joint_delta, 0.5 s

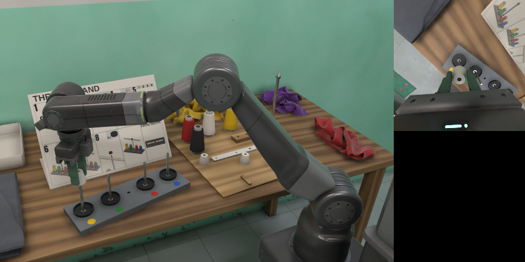R joints -65 52 44 0 84 10, 404 572 146, 0 -1 -100, 82 -58 0, 34. Torso joints 357. Base. Camera -488 649 777, 78 -37 -50, -41 -91 3

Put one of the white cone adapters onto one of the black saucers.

R500503505501489500495 B500500500
